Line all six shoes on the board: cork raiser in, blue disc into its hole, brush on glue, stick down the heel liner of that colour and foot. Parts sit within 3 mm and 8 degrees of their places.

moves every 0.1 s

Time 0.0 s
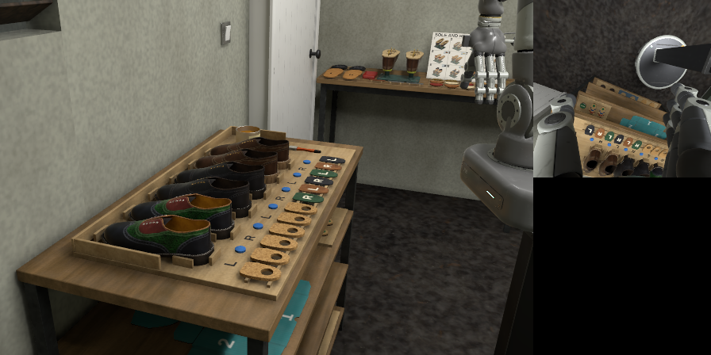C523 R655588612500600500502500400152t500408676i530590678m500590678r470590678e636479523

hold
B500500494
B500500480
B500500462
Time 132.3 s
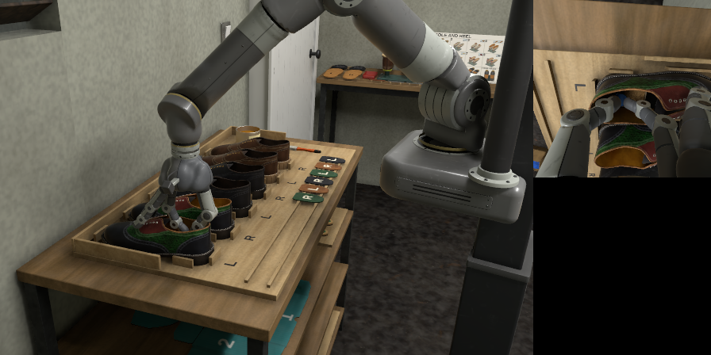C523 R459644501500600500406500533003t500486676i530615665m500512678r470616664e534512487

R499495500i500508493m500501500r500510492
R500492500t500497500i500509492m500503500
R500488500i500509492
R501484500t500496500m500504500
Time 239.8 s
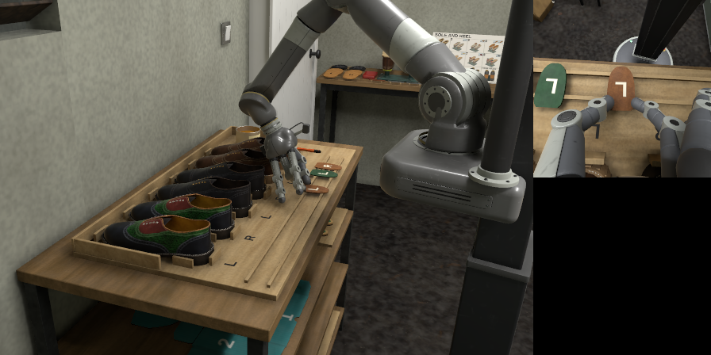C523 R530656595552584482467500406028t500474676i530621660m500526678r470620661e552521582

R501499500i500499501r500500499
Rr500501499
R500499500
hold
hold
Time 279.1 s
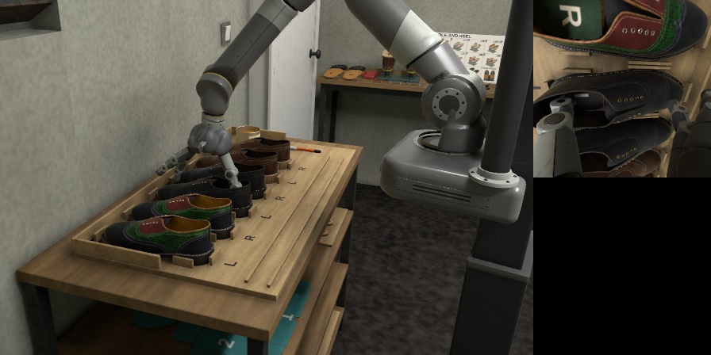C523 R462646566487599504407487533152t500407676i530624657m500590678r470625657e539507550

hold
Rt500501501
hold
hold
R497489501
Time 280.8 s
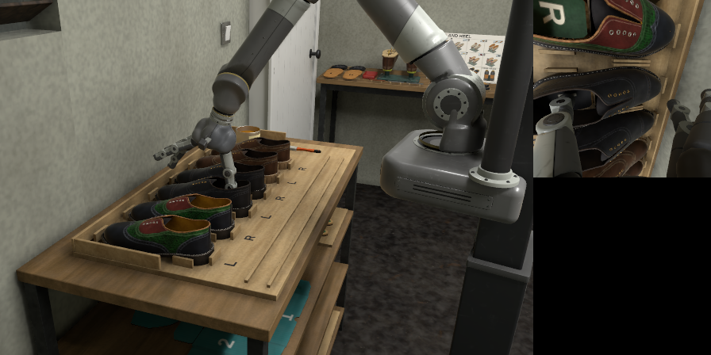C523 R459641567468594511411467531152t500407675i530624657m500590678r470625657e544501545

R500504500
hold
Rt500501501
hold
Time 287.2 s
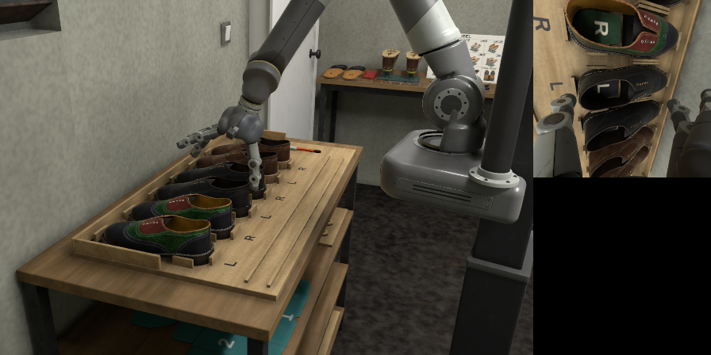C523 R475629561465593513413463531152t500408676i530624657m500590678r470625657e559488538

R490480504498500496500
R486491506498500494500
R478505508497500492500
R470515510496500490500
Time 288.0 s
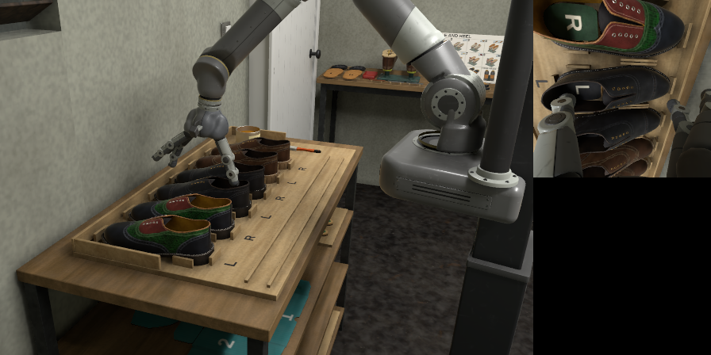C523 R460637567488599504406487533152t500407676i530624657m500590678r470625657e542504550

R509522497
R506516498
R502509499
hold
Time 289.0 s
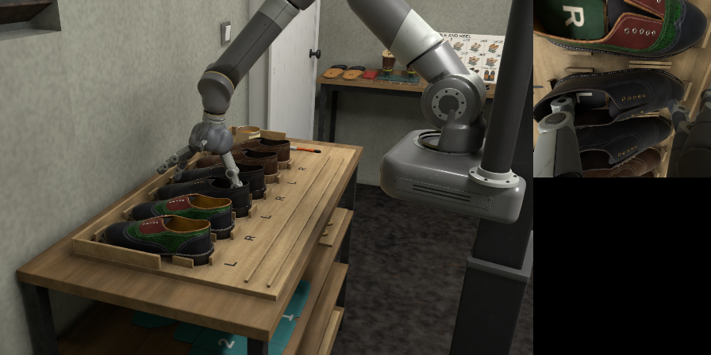C523 R462645566487599504407486533152t500407676i530624657m500590678r470625657e540506551

R500502500
R500503500
hold
hold
R501501499
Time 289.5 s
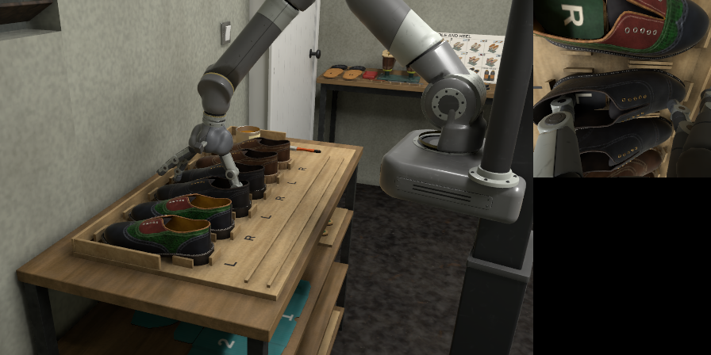C523 R462646566487599504407486533152t500407676i530624657m500590678r470625657e540507551

hold
hold
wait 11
R501500499
hold
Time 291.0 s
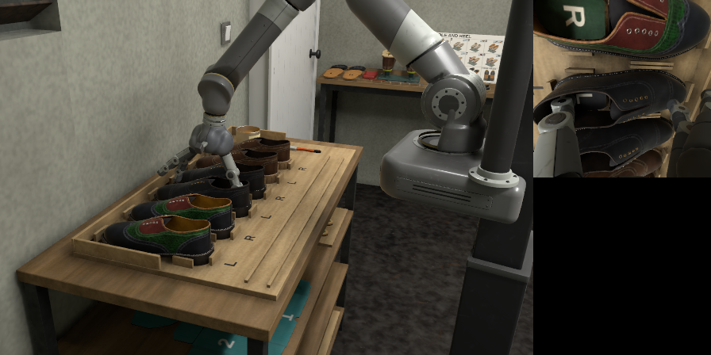C523 R463646565487599504406487533152t500407676i530624657m500590678r470625657e540507551

Rt500500499
hold
hold
hold
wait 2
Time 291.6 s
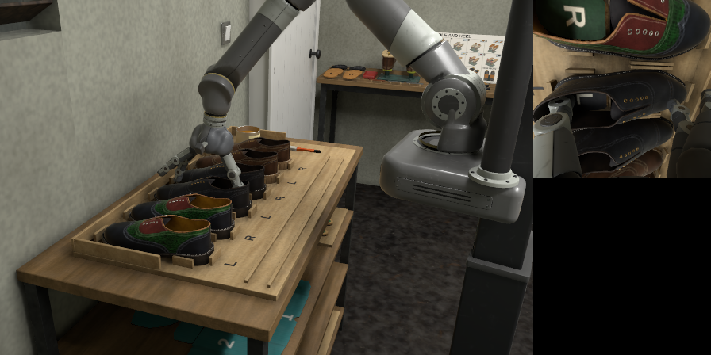C523 R463646565487599504407486533152t500407675i530624657m500590678r470625657e540506550

Rt500501501
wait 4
R501497500
R502494500501500501500
R503494500501500503500
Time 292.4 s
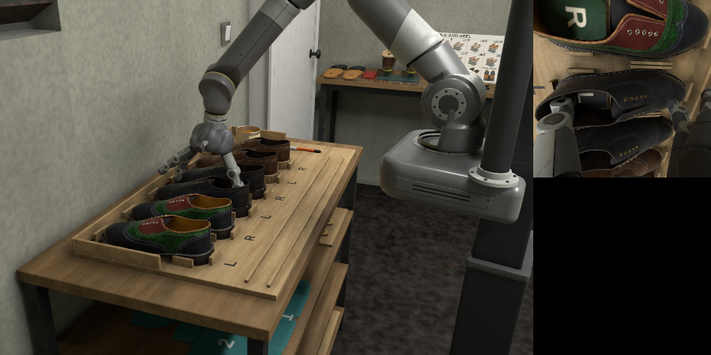C523 R463644565487599505407486533152t500408676i530624657m500590678r470625657e541505550

R503495499501500503500
R504497499t500499500
R503498499
R503500499
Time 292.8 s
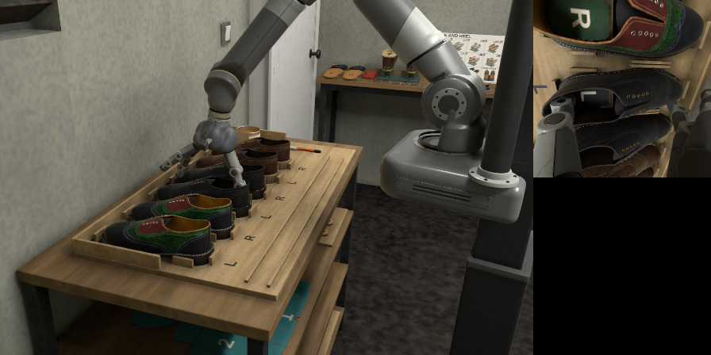C523 R464643565484599506407483533152t500407676i530624657m500590678r470625657e543503549

R503501499
hold
hold
R500500500
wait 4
R501500500
hold
hold
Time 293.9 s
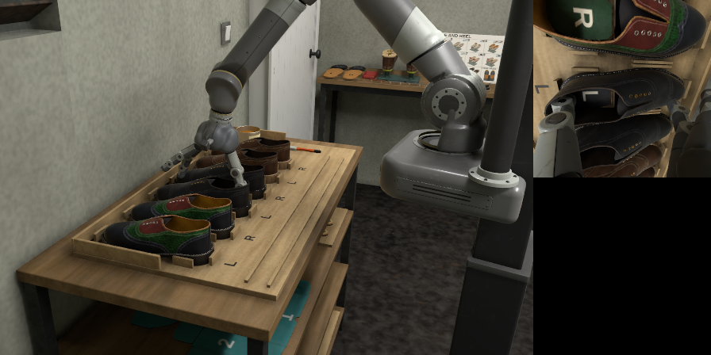C523 R465643565484599506407483533152t500408676i530624657m500590678r470625657e543503549

Rt500499499
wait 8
Rt500498499
hold
hold
R501499499
hold
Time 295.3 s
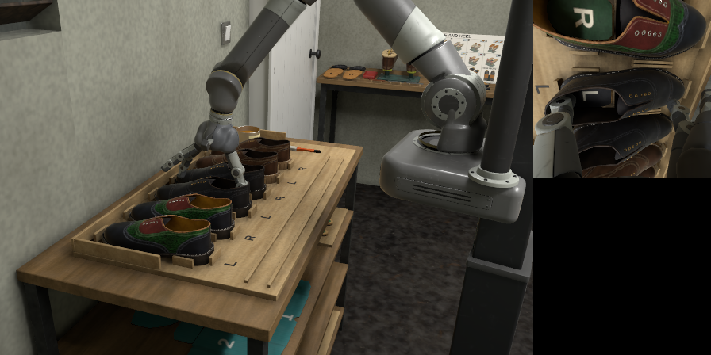C523 R465643565484599506407483533152t500407675i530624657m500590678r470625657e543503549

Rt500498500
hold
hold
R501500500
hold
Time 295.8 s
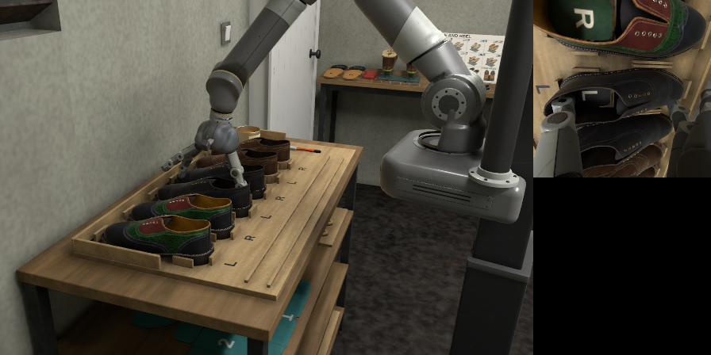C523 R466643565484599506407483533152t500406676i530624657m500590678r470625657e543503549

Rt500500499
hold
Rt500501500
R498499501
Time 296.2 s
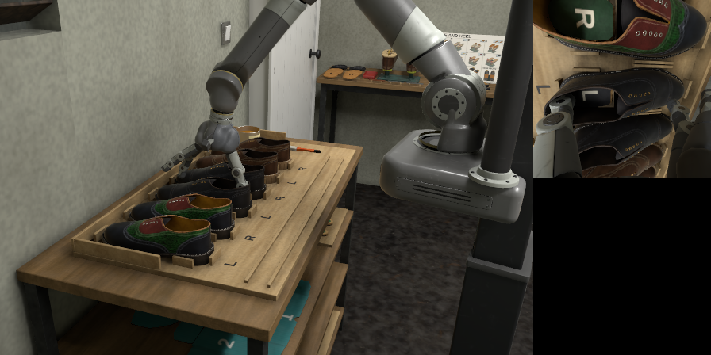C523 R466643565484599506407483533152t500407675i530624657m500590678r470625657e543503549

R492492503500500501500
R486485504500500502500
R486476504501500502500
R489471502501500502500
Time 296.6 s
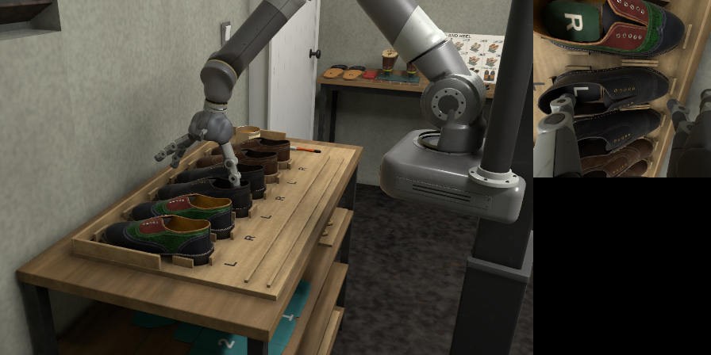C523 R460635566481598507407480533152t500407676i530624657m500590678r470625657e544501548

R496474498501500502500
R504481495501500502500
R512485489501500504500
R519487482502500506500
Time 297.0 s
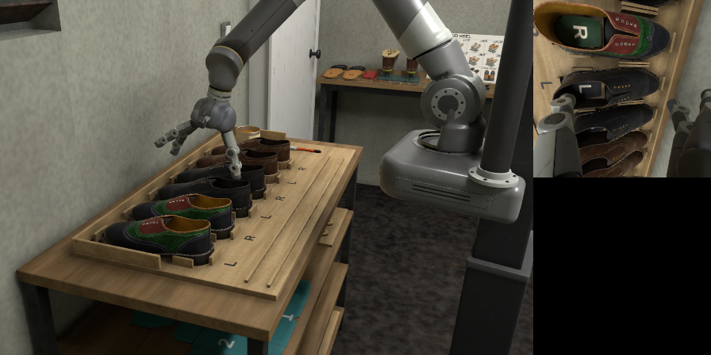C523 R463627563476597508409475532152t500407676i530624657m500590678r470625657e551495545

R524494478503500509500
R525503478504500511500
R517514485503500507500
R507522493501500503500
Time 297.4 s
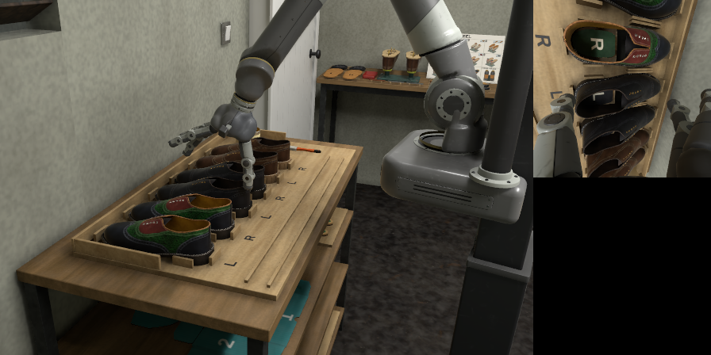C523 R471629555465593513413462531152t500407676i530624657m500590678r470625657e558488535

R500523499
R499518502
R500510503
R500505502
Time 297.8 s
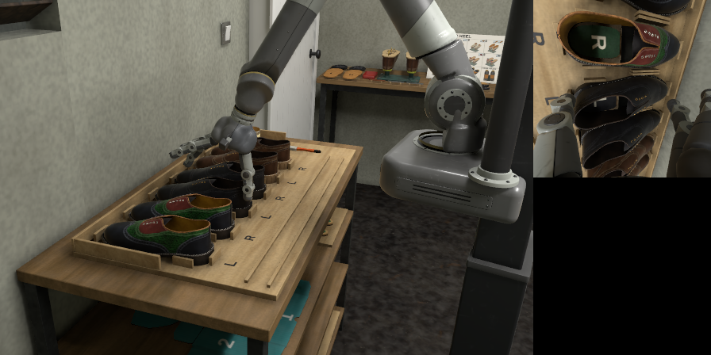C523 R471636556464593513413462531152t500407676i530624657m500590678r470625657e552492534

R499502502
R499500502
hold
R499500502
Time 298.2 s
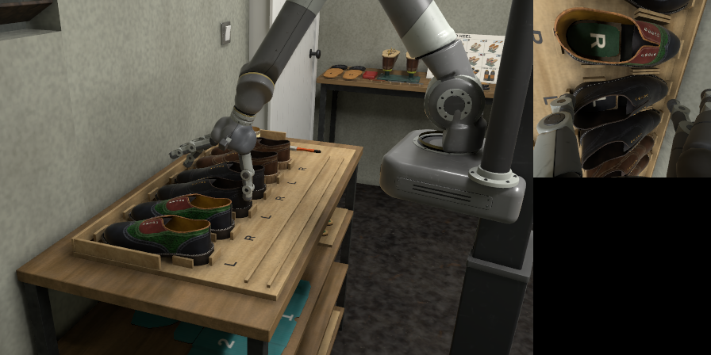C523 R471636556464593512413462531152t500407676i530624657m500590678r470625657e552492535

hold
hold
R500499501
hold
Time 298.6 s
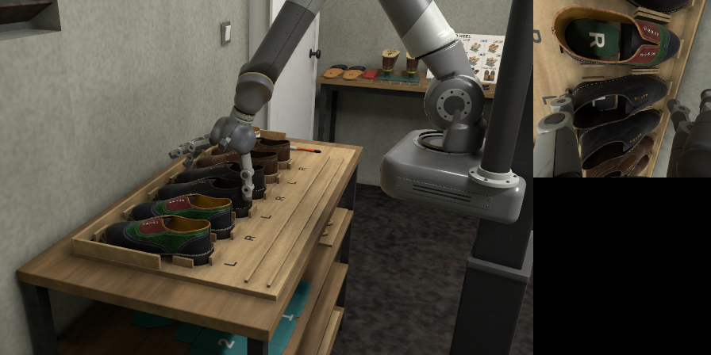C523 R470636557465593512413462531152t500407676i530624657m500590678r470625657e551492535

hold
R500500501
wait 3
R500500499
R501500498
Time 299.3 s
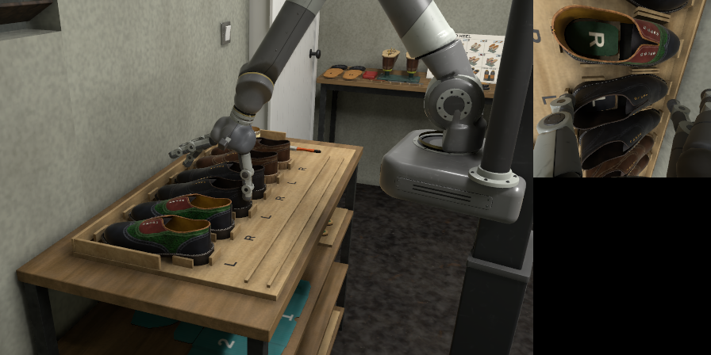C523 R470636557464593512413462531152t500407676i530624657m500590678r470625657e551492535

hold
R500500500
R499500501
R499500502
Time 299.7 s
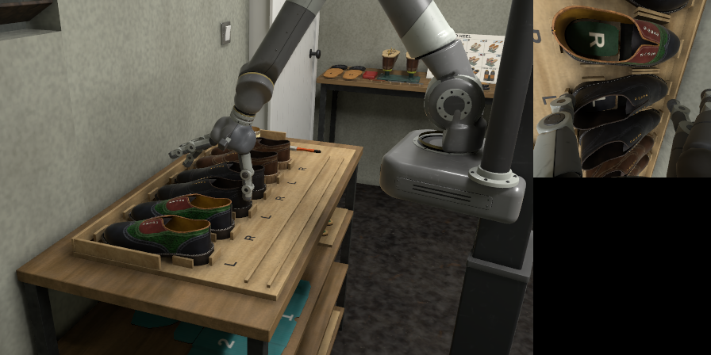C523 R470637557464593512413462531152t500407676i530624657m500590678r470625657e551492535

hold
R500500501
R500500501
R499500502
hold
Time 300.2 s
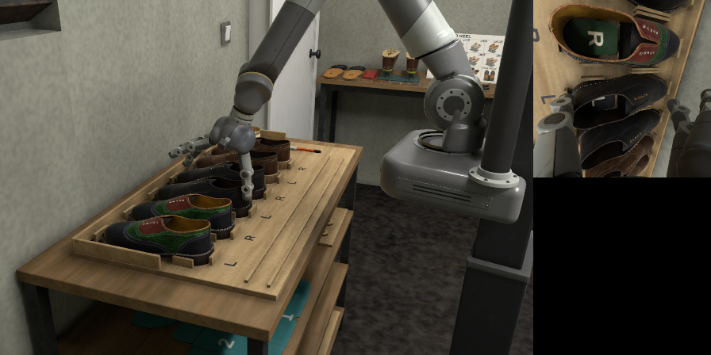C523 R470637557465593512413462531152t500407676i530624657m500590678r470625657e551492536

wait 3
Rt500501501
Rt500502501
hold
hold
R502492497
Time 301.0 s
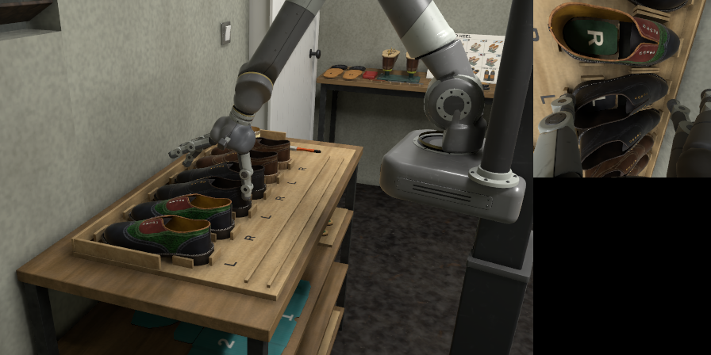C523 R470637557465593512413462531152t500408676i530624657m500590678r470625657e551492536

R502483495
R501475496t500500499
R498472500
R494476505t500499499
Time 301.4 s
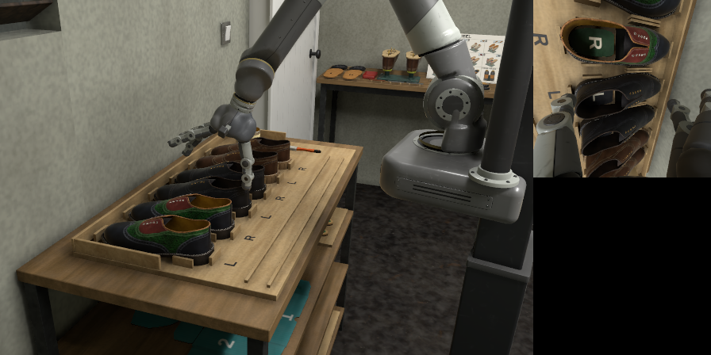C523 R470627556464593513413462531152t500409676i530624657m500590678r470625657e558488535

R490482508
R485490512t500499500
R482497516
R478509518
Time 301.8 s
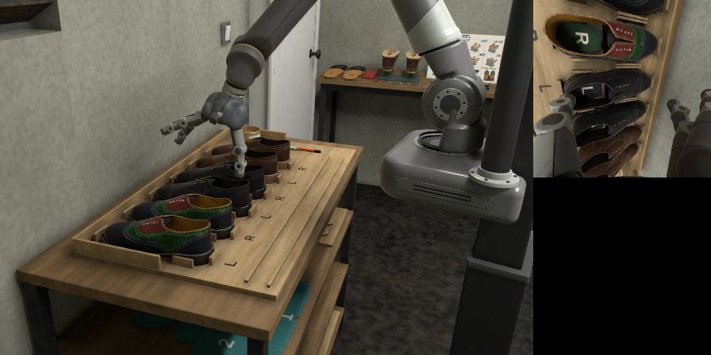C523 R464622561465593512413462531152t500407675i530624657m500590678r470625657e558489539

R477518520
R482518516
R489511510
R496504504
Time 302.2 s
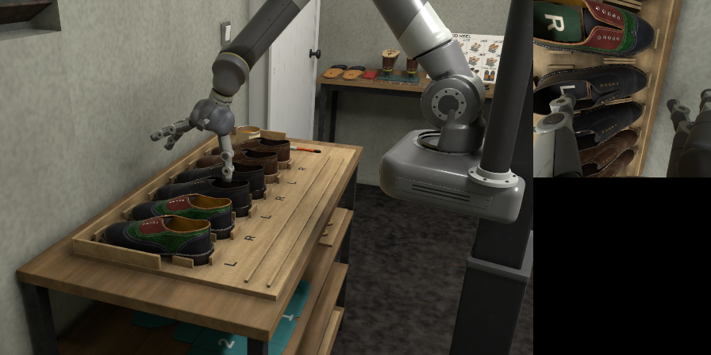C523 R456628568465593512412463531152t500407676i530624657m500590678r470625657e550495544

R499501501
hold
hold
hold
hold
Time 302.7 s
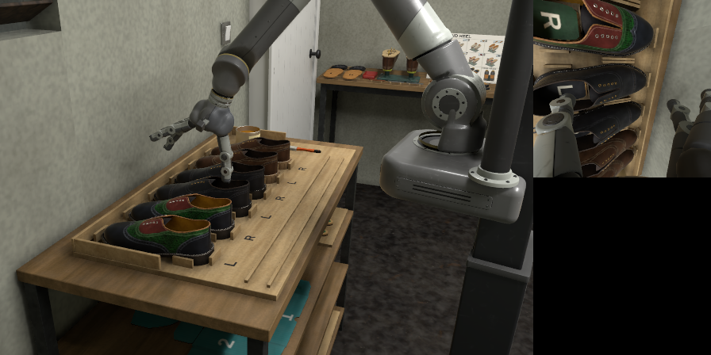C523 R456629568464593512413462531152t500407676i530624657m500590678r470625657e550496544

hold
R505507498499500497500t500506500m500494500
R509513497498500494500
R511517497497500493500t500505500m500495500
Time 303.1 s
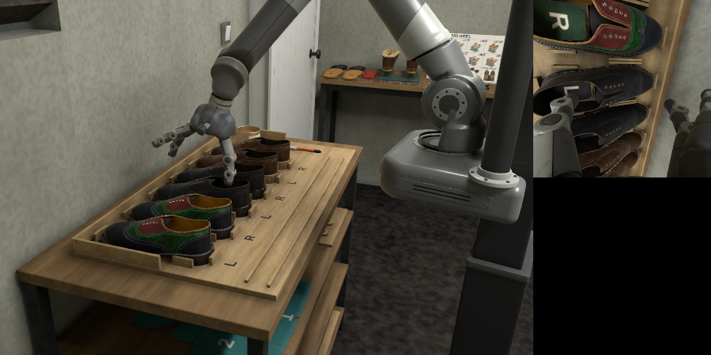C523 R459632567470595511411468531148t500413676i530624657m500585678r470625657e549497545

R513518497497500492500t500504500m500495500
R513517497498500494500t500504500
R511514496499500497500t500501501i500499501m500497501r500499501
R511512496t500502501i500495504m500497501r500497503
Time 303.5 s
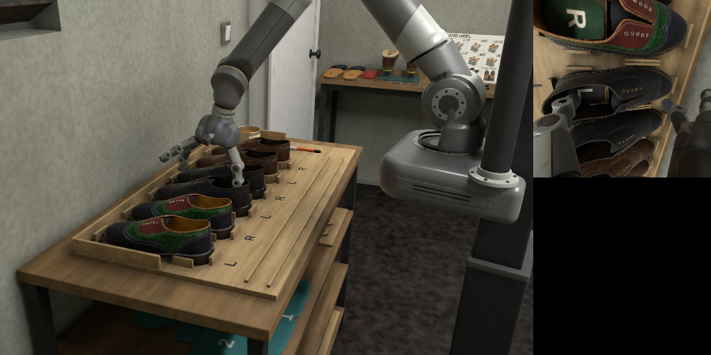C523 R464640565477597508409475532142t500415676i530624657m500580679r470625657e546500547

R510509496t500499500i500501500m500499500r500499500
R507505497t500502500i500497503m500496500r500498501
R505502498i500495504r500497502
Rt500502500i500493506r500494505
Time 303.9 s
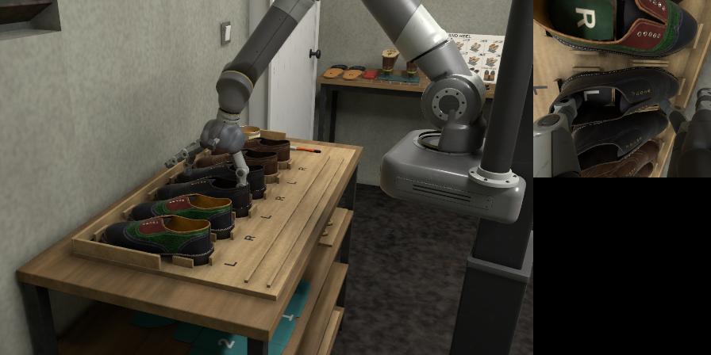C523 R467642564477597508409475532135t500418677i530619661m500576679r470621660e546499547

Rt500500499i500504497m500504499r500503498
R500500500
Rt500499499
hold
hold
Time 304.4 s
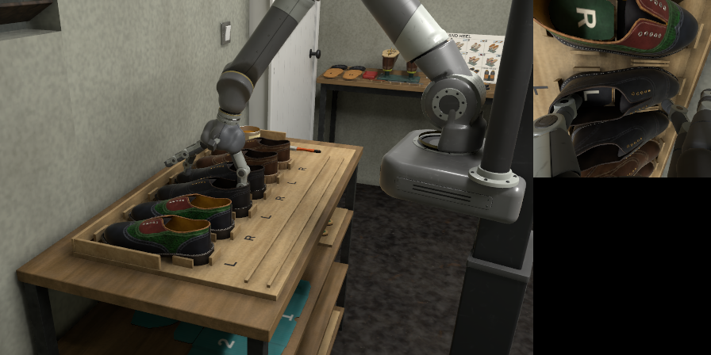C523 R467642564477597508409475532139t500418676i530624657m500580678r470625657e546499547

Rt500494499m500505500
hold
Rt500494500
Rt500496500
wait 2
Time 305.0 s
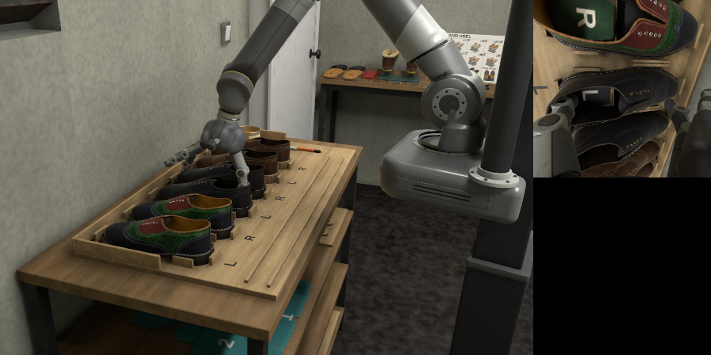C523 R467642564477597508409475532150t500412676i530625657m500585678r470625657e546499547

hold
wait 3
R495493502t500500499
R490485504
R491478504
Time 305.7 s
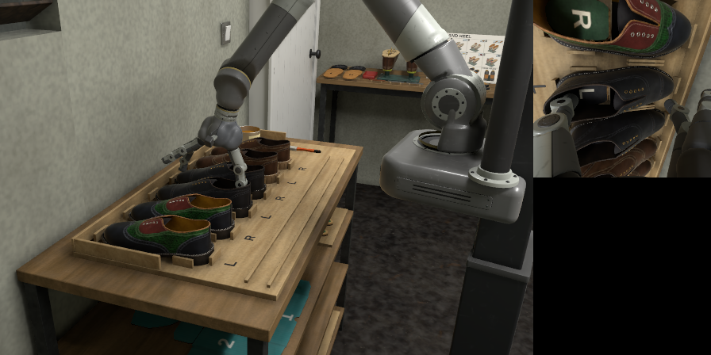C523 R465639565477597508409475532150t500412676i530625657m500585678r470625657e547499547

R495475502t500496500m500504500
R500474500500502500500t500495500m500505500
R505476500500504500500
R509482500501506501500
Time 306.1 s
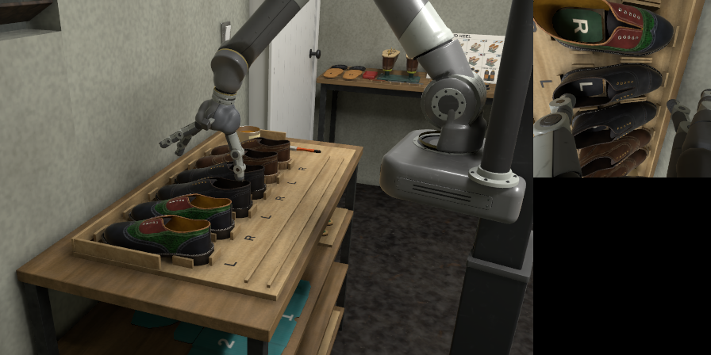C523 R465628566477597509410475535152t500407675i530625657m500590678r470625657e552494545

R513488500501507502500
R520495498501511502500
R527502498501516503500
R525512497502514503500
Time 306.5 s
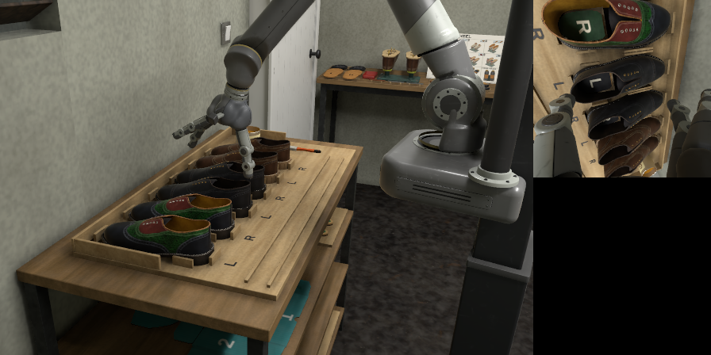C523 R473625565475596514418471550152t500407675i530625657m500590678r470625657e558489538

R517520498502510502500
R508525500501505500500
R502524501
R499517501
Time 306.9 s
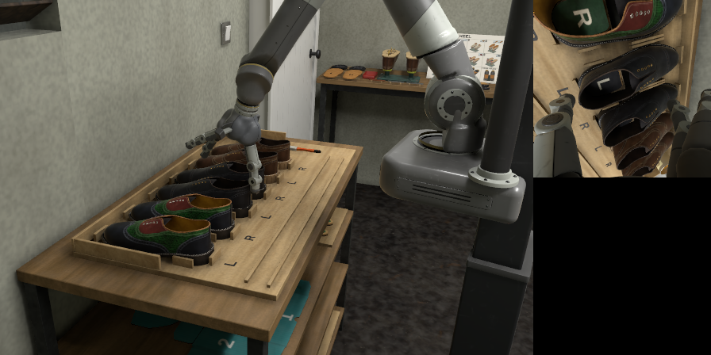C523 R478635565475595518423469556152t500407675i530625657m500590678r470625657e553491534

R498509501
R499505501
R499503501
hold
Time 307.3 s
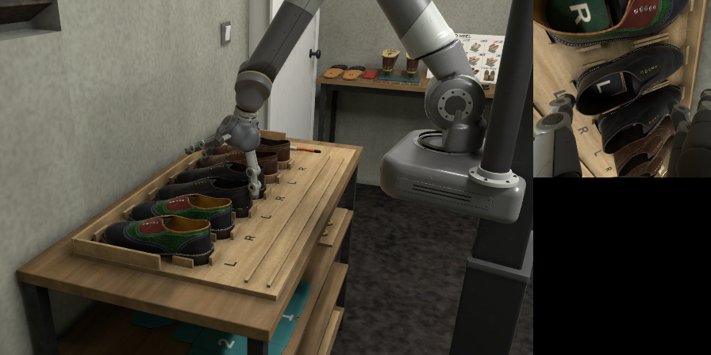C523 R477638565475595518423469556152t500407675i530625657m500590678r470625657e550493534

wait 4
Rt500503501m500498501
Rt500505502i500498502m500493502r500499501
Rt500504500i500500499m500496500r500500499
Rt500503501i500499500m500497501r500499500
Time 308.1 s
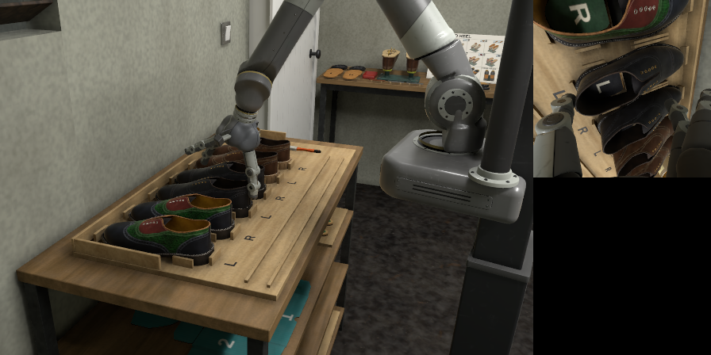C523 R477638565475595518423469556152t500410676i530624658m500585679r470624658e550493534

Rt500506502i500498502m500493502r500498502
Rt500509503i500496504m500487504r500496504
Rt500510504i500494505m500486504r500494505
Rt500509502i500491506m500489502r500491507
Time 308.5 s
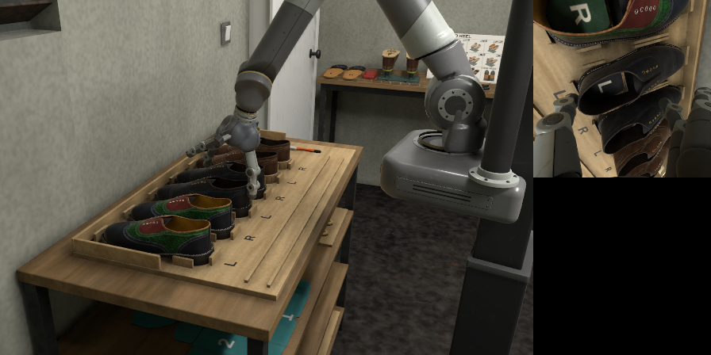C523 R477638565475595518423469556136t500415678i530618663m500575682r470618663e550493534

Rt500507502i500492506r500492506
Rt500506501i500493505m500496500r500494504
Rt500494497i500513489m500516495r500512490
Rt500492496i500510492
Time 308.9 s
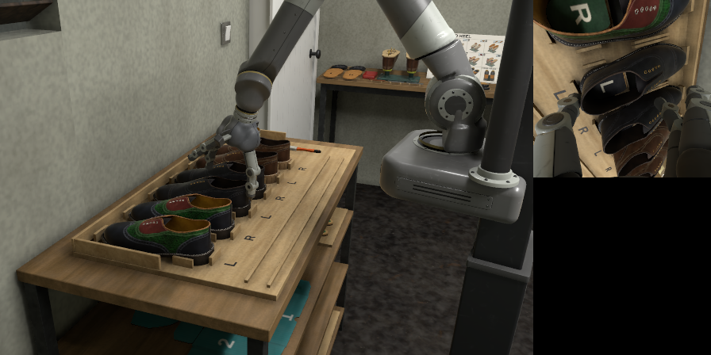C523 R477638565475595518423469556130t500418678i530612668m500571682r470612667e550493534

Rt500491496i500510492
Rt500496498i500506495
Rt500499500r500502498
Rt500501501
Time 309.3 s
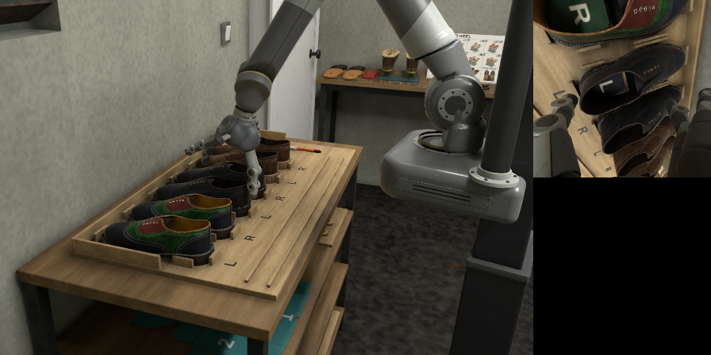C523 R477638565475595518423469556150t500411675i530623658m500585678r470624657e550493534

hold
R501495500
R503487499t500501500
R503478498e518489503
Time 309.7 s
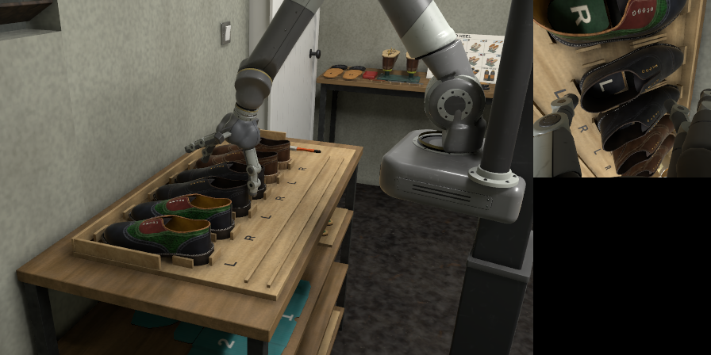C523 R477635565475595518423469556150t500412676i530624657m500585678r470625657e552491534

R501473499e521488504
R497474500499498499500t500503500m500499500e517491503
R493481500499495499500t500504501i500499501m500494502r500498502e510495505
R488490501499493499500t500503500i500501499m500497500r500500501
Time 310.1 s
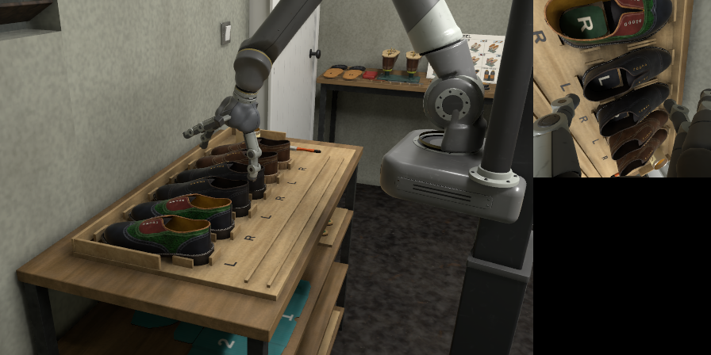C523 R476625565475595517421470553146t500415676i530624657m500584678r470625657e559487536

R483498502498490498500t500501501i500499500m500497501
R477507502498487497500t500505502i500497502m500492502r500497502
R474515502498485497500t500499500i500501499m500499500r500500499
R479521501499487498500t500504501i500499502m500494501r500500499
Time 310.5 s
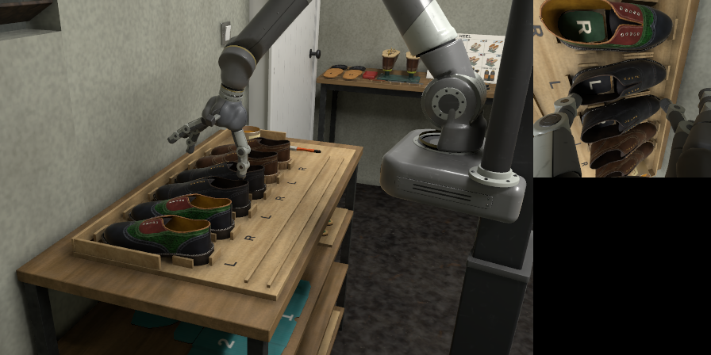C523 R467627565477597510411475538137t500417677i530623658m500577680r470619662e554493544

R489525500500493499500t500500498i500502498m500503498r500505495
R497525499500497500500t500501500i500500501m500499500r500505495
R501521499t500498499i500502499m500504499r500506494
R503516500t500499499m500503499r500505496
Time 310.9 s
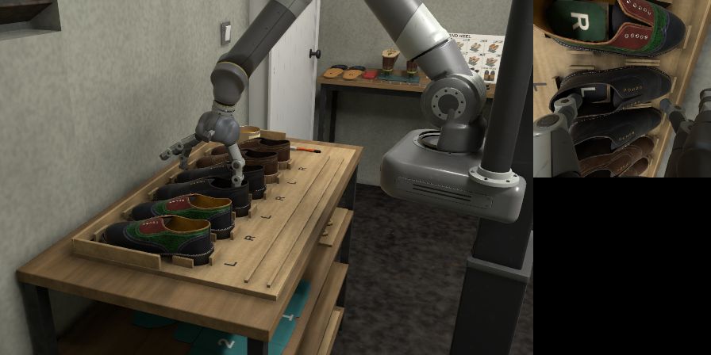C523 R464638565477597508408476532137t500418677i530624657m500578679r470618662e547499548

R504513499m500502499
R503508499m500501499r500505496
R501503499r500504496
hold
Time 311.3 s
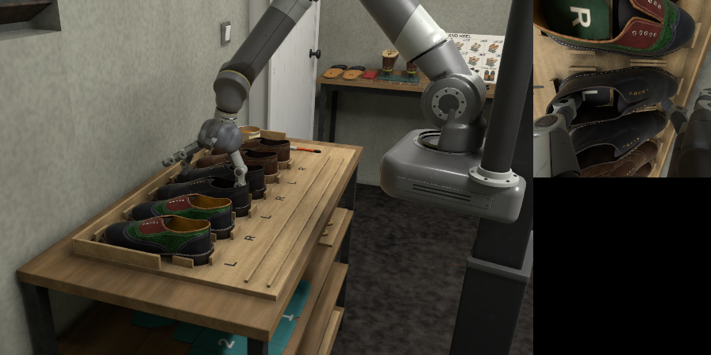C523 R465642565477597508409476532139t500418676i530624658m500580678r470623658e545500548

hold
Rr500501499
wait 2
R501500500
R502500500
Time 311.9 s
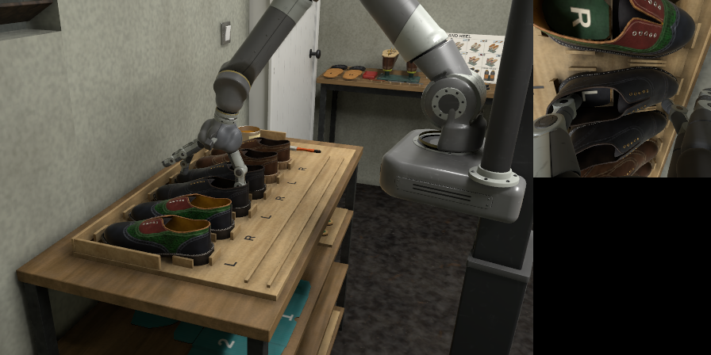C523 R465642565477597508409476532139t500418676i530624658m500580678r470625657e545500548

R502500500
R502500500
R502501499
R502501499
